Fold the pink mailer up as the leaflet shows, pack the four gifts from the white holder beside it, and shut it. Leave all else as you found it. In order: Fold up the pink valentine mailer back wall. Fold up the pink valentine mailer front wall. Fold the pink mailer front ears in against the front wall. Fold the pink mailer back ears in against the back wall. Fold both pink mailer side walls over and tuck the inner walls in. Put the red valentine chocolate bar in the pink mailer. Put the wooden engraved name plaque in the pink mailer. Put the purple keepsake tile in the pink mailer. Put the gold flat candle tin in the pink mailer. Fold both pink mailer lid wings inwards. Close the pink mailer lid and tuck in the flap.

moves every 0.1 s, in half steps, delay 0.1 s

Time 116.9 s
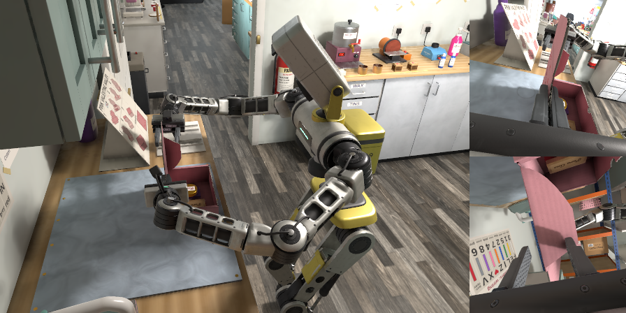C533 R444666520510521403599500510053e499674607 L450666475481521596598499519002e531665410

R491500498501494498460
R494502501501502498490
R497502500500502500495
hold
hold
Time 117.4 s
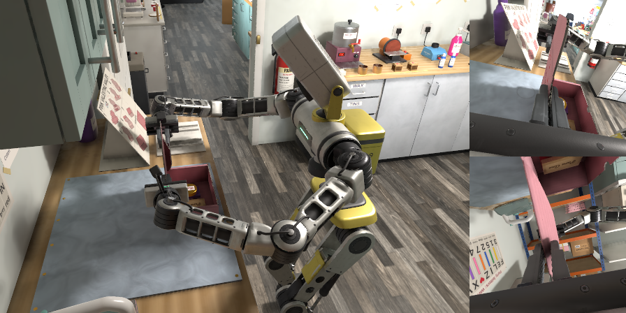C533 R443666519520520404598500520005e496672600 L451666475482521596598499519002e531665411

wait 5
R497502500
hold
hold
L500500497500500500514
L501500488
L508500449
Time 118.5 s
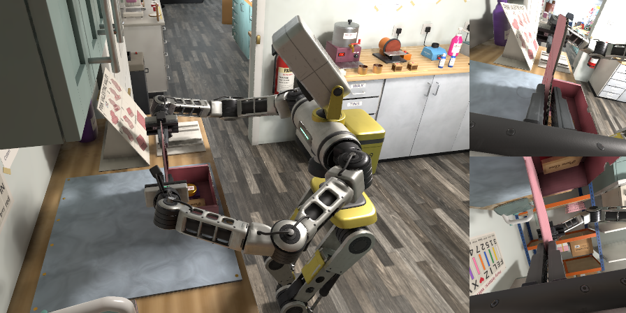C533 R442666519520520404598499520004e495672600 L451666475482521596598499519016e531665411

L516500412500498500500
L519500394500490500500
L516500402500478500500e558494453
L504500438500456500500e583492442
L493502472498436499500e595506446
